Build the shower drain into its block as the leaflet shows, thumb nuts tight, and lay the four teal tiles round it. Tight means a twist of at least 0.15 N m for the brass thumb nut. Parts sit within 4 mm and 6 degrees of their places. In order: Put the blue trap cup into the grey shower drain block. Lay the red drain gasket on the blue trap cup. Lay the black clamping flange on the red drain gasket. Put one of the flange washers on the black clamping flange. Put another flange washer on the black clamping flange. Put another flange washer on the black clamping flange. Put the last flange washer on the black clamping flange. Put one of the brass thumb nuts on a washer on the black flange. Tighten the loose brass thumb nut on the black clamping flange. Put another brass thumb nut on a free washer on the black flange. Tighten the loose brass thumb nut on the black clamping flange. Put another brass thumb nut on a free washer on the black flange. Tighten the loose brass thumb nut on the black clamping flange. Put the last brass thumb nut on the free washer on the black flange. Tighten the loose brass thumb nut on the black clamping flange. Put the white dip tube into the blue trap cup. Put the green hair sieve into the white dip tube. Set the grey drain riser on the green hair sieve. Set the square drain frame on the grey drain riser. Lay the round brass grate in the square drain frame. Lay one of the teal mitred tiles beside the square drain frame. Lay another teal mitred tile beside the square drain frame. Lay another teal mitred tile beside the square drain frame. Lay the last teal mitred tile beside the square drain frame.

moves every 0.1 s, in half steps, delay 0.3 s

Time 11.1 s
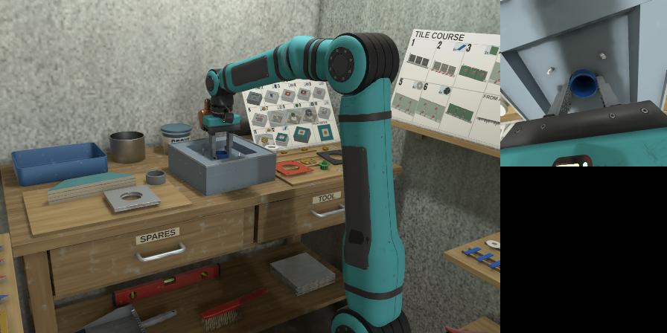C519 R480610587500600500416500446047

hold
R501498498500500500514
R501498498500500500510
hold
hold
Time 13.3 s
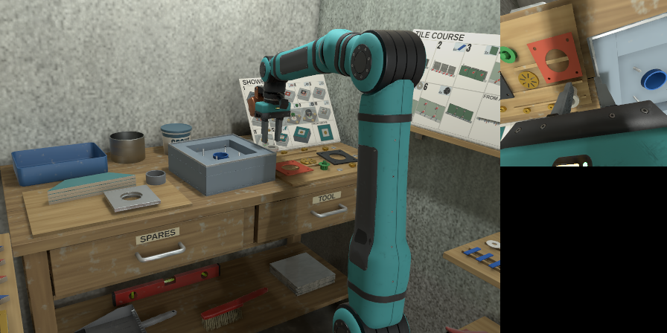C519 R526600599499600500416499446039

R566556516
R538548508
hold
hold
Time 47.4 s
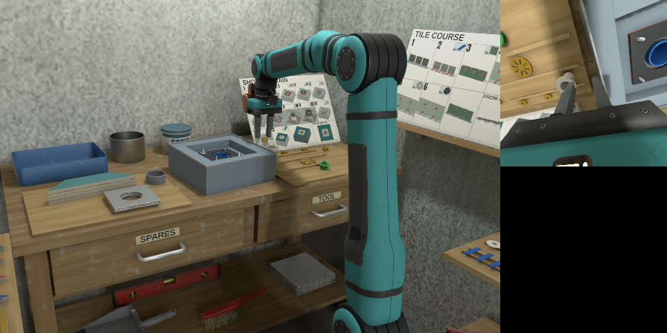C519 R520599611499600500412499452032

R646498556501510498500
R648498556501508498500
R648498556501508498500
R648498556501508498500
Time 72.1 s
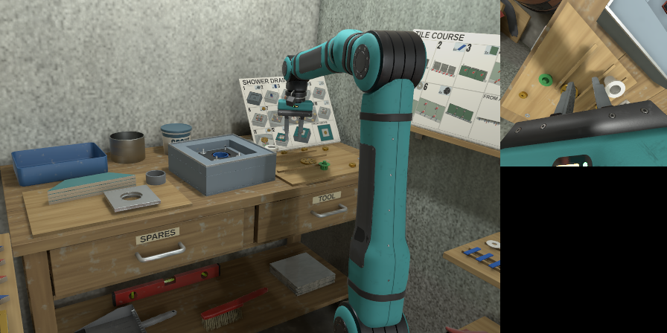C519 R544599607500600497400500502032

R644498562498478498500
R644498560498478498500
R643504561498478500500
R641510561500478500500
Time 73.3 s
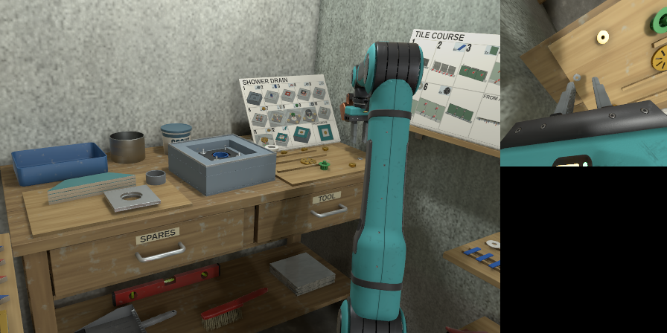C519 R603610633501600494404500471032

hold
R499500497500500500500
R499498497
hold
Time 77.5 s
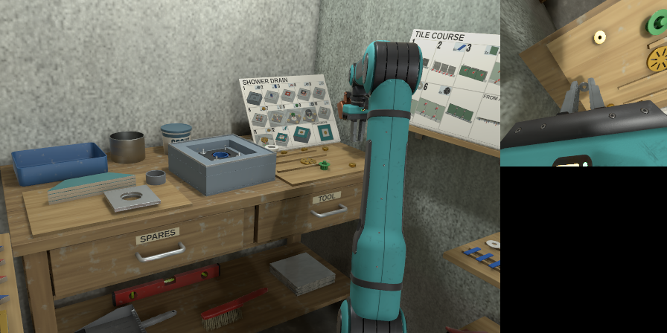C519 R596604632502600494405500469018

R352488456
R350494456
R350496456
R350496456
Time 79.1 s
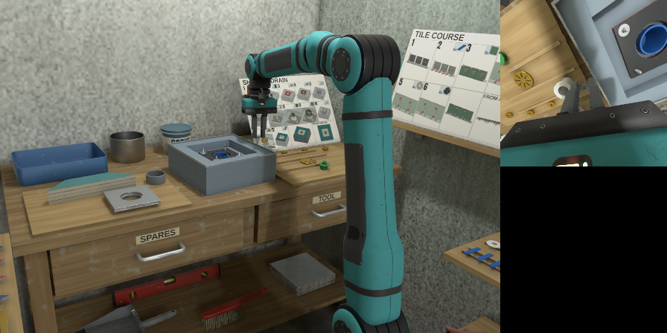C519 R504599606502600495405500469018

R418508475
R448506485
R473502491
hold
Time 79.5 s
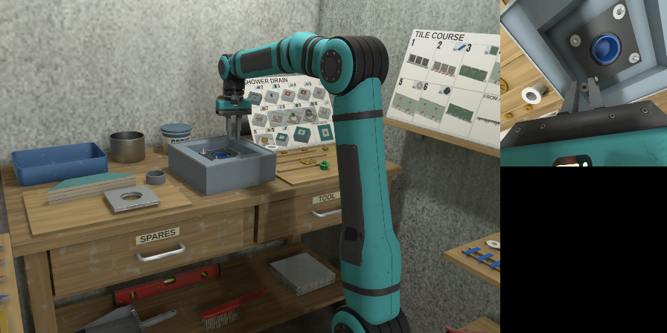C519 R487600601502600495405500469018

hold
hold
hold
hold
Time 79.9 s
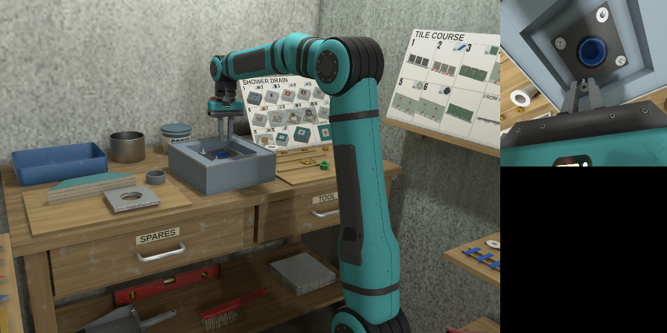C519 R483601600501600495405500469018

R503498499
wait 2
R504508501
R504518501
R504524499
R503522499
R501520498
R501518498
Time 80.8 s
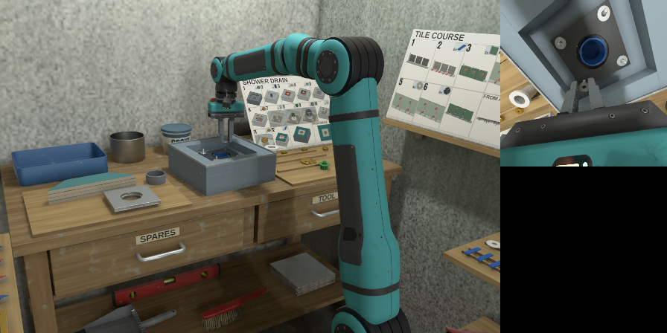C519 R483603600501600494405500469018

R501518498
R501518498
hold
hold
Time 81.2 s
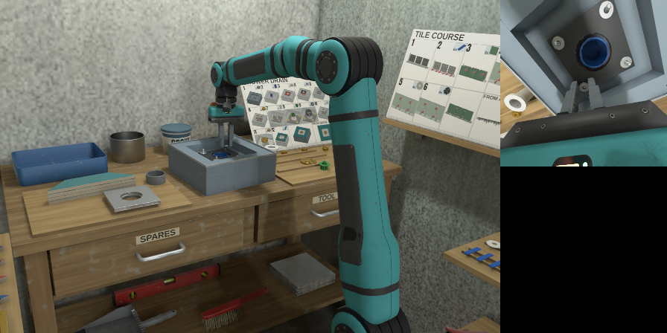C519 R483607600502600494405500469018

hold
hold
R501500498501500498514
hold
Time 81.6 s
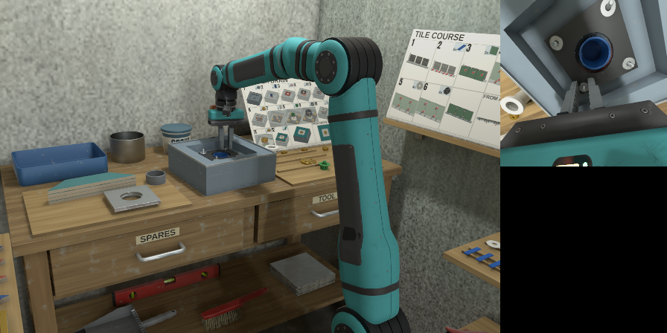C519 R483608600501600495405500469018

hold
hold
R501494498
R501476498
R506456502499498502500
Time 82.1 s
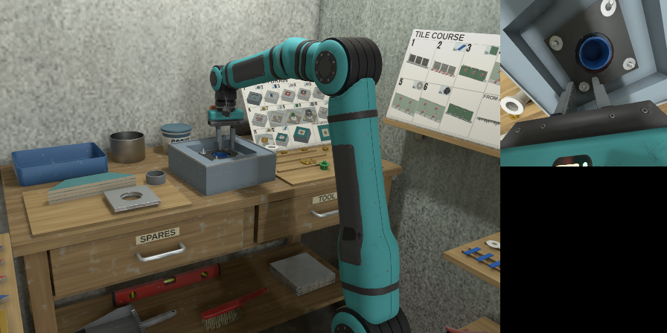C519 R483609600502600495405501469032

R523446512501488503500
R548448528501478503500
R574462542501466503500
R591476554501458503505
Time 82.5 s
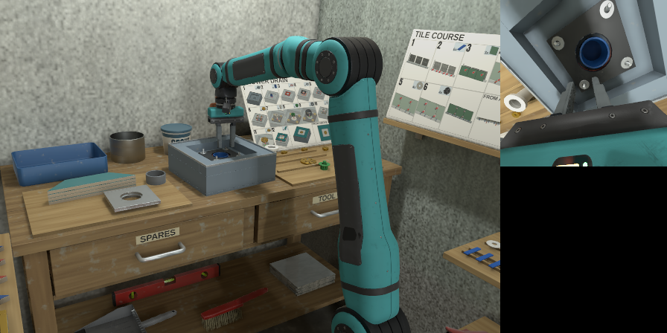C519 R484604601502600495405500468032

R600486561501452503500
R606492562501448503500
R607496563502448501500
R607498563502448501500
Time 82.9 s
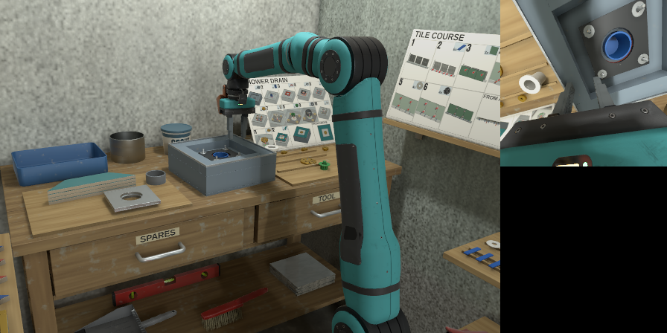C519 R496599608501600496414499449037

R605498563502448501500
R605498563501448501500
R606496562501450501500
R605496561501450502500
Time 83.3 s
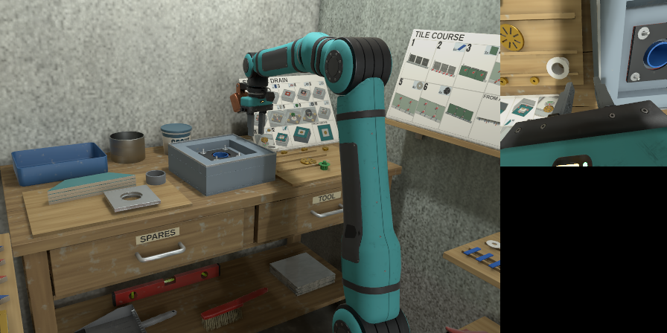C519 R512599618501600496431498427037

R606496562503450500500
R604498562503448501500
R606498564503448501500
R606498562503448501500
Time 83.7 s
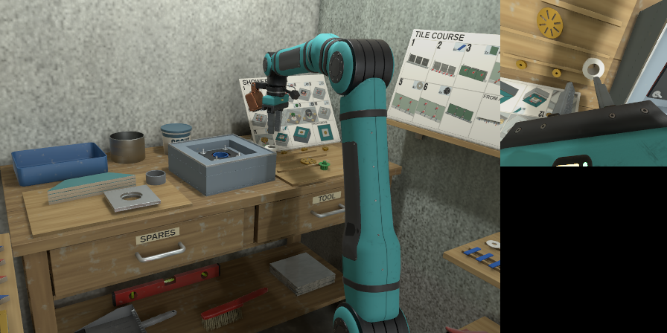C519 R528599628500600497453498412037

R605496562503448501500
R605498562502448499500
R605502562502450500500
R605508563502450500500
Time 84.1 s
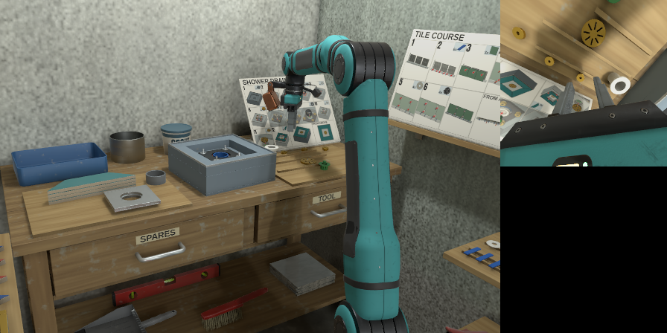C519 R545599638500600498480498402037

R606518561502450500500
R604528560502450500500
R596548557502452500500
R584566550502458500500
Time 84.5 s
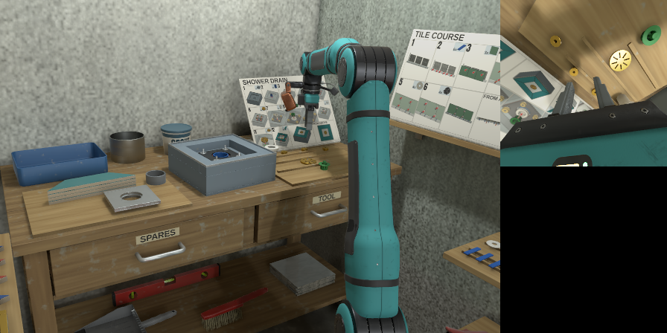C519 R561601649500600499507499400037

R560572535502470498500
R538566521502482499500
R517544507
hold
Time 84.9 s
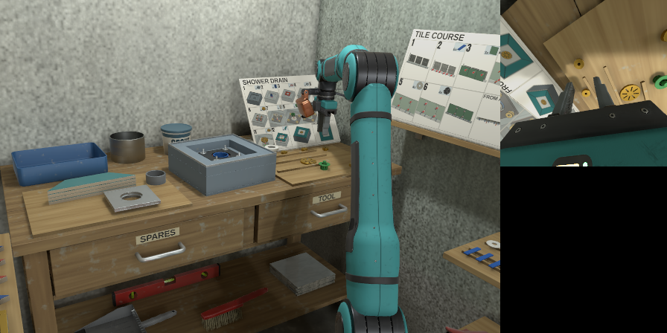C519 R573608656499600500528500404037

R503508499
hold
R501498498500500500500
hold
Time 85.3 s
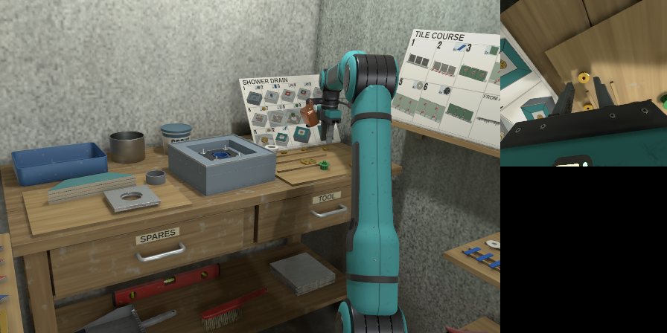C519 R577616658500600500534500406037

hold
R499502497500504500500
R499508497500510500500
R501516498500516500500
R501522498500518500500
R501526498500516500500
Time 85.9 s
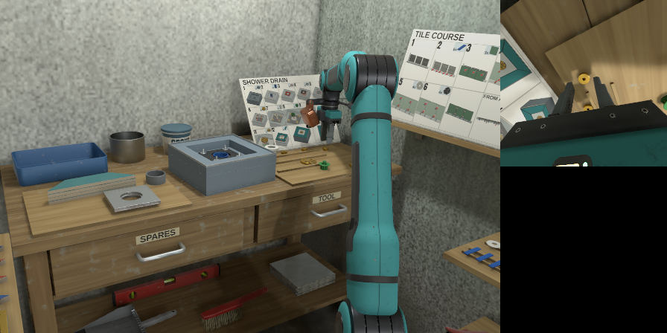C519 R577616658500600500533500406037

R499530496500512500500
R499528498
R499522498
R500514498
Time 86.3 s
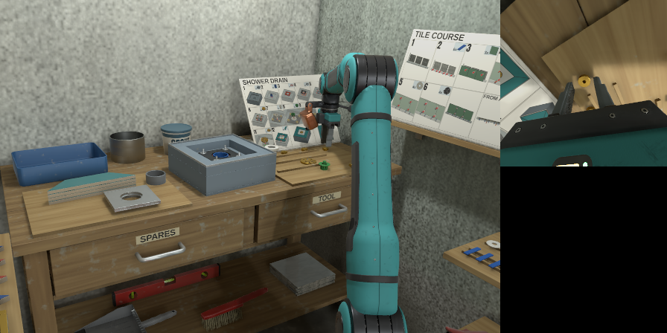C519 R577619658500600500525500403037

hold
hold
R500498498500500500476
hold
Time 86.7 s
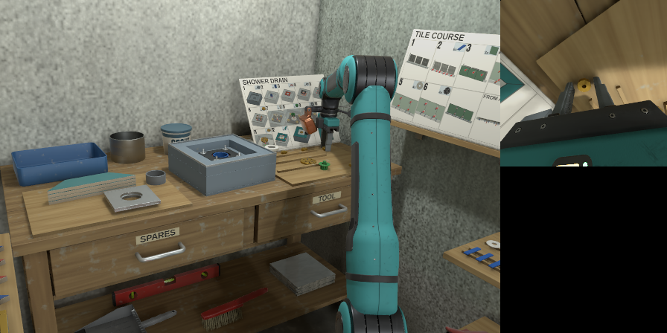C519 R577623658500600500523500403037

hold
R499496498
hold
R498488498
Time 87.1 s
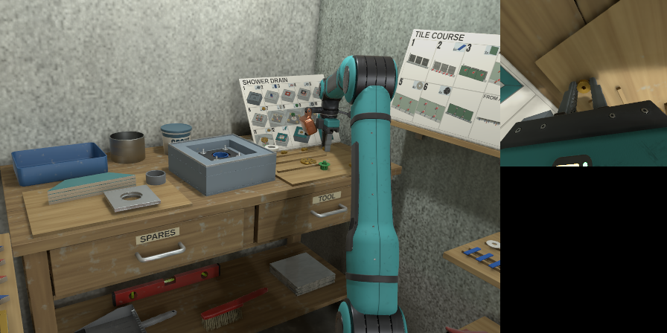C519 R577624658500600500523500403022

R498478498
R500468498
R500466498
R500472498
hold
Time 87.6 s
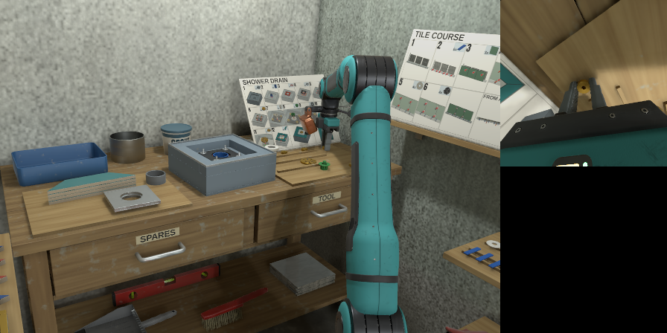C519 R577623658500600500523500403022

hold
hold
hold
hold
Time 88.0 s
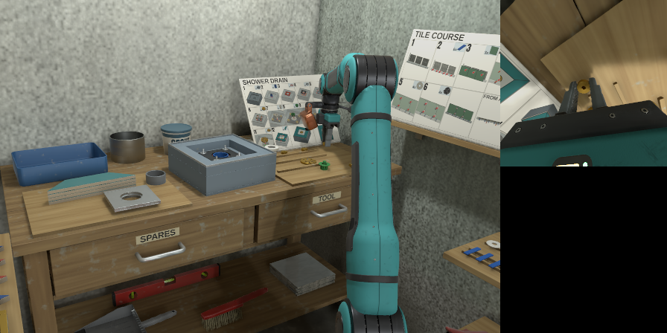C519 R577619658500600500523500403022

hold
R497496495
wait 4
R499474496
R494452492502498500500
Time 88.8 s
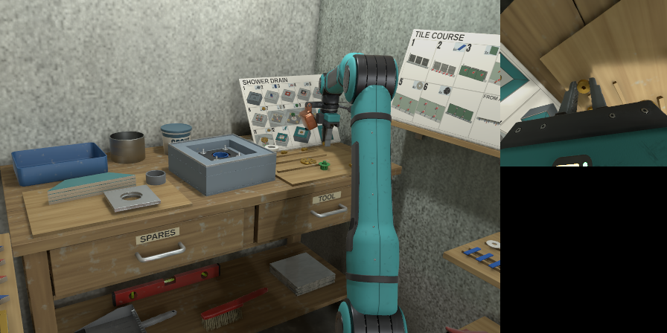C519 R577619658500600500523500403022

R480422481502490500500
R463406467500482500500
R440406449500470500500
R421420431500460500500
R408440419500454500500
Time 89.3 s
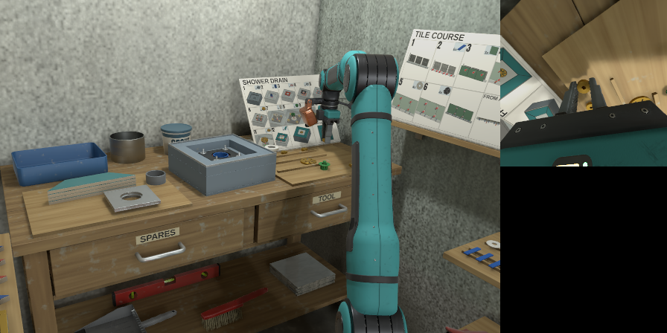C519 R575612657500600500525500403022

R403458412500452500500
R400474411500450500500
R400486411500450500500
R400492410500450500500
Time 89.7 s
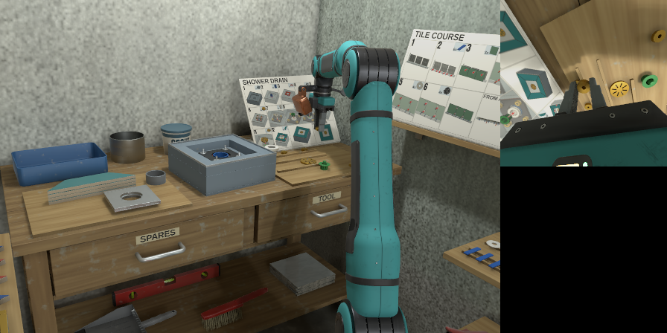C519 R566601649500600500541500409022

R399496410499450502500
R398496410499450502500
R399496409499450501500
R399496411500450500500
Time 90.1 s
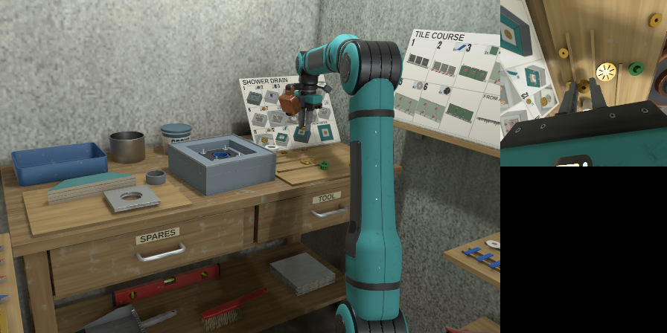C519 R548598634500600501566500425022

R400496411500450500500
R399496412500450500500
R400498411498450501500
R400498410498450501500
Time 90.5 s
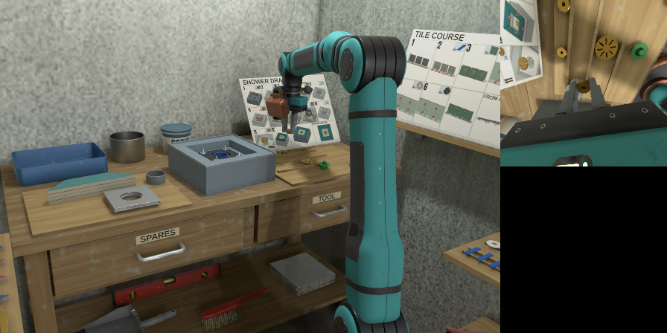C519 R533598620500600501584500446022

R398498411498450501500
R399496411500450500500
R399496412500450500500
R400496410500450500500
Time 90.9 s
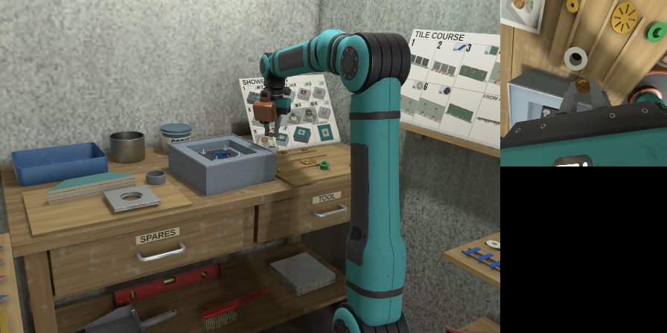C519 R519598609500600500594500467022

R401498411498450502500
R402500411498448502500
R402500412498450502500
R405500415500452500500
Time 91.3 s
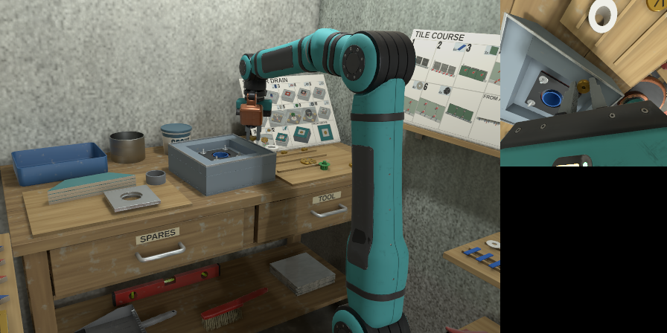C519 R502598593501600501600499497022

R412500421500456500500
R427504436500464500500
R445506450499472502500
R468506469499482502500
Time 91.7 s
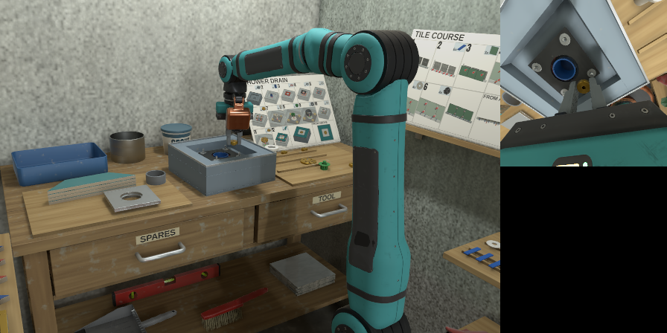C519 R488599582500600500598500520022

R483502483
hold
hold
hold
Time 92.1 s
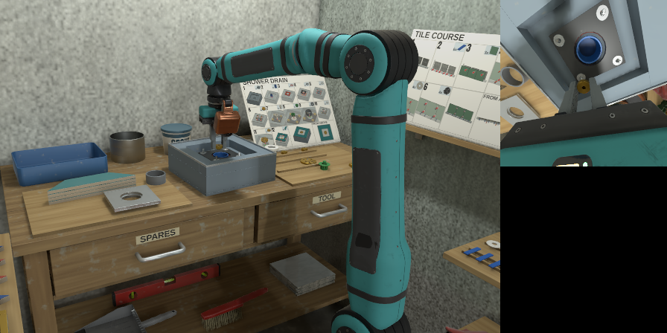C519 R478600573500600500593500537022

hold
hold
R503498499
R504498500
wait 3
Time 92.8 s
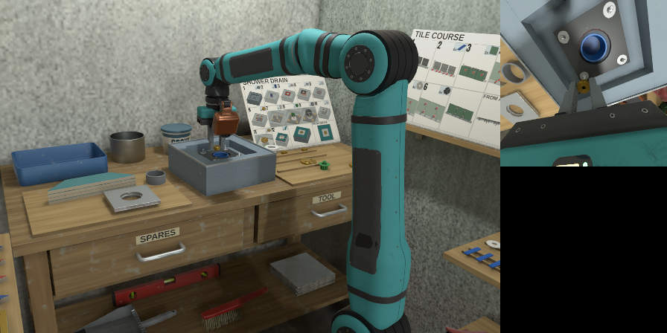C519 R477600572500600500592500538022

hold
R500510500
R500522500
R500526500
R500524500
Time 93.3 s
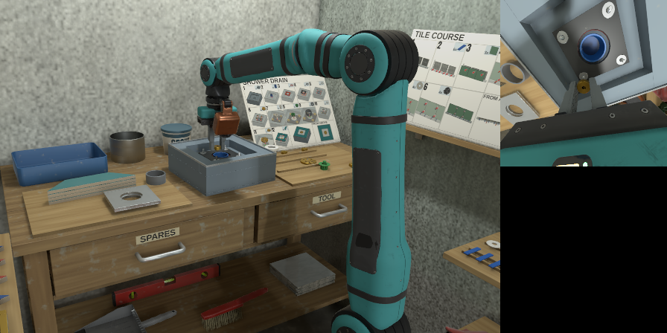C519 R478600572500600500592500538022

R501518498
R501516498
R501516498
R503516499
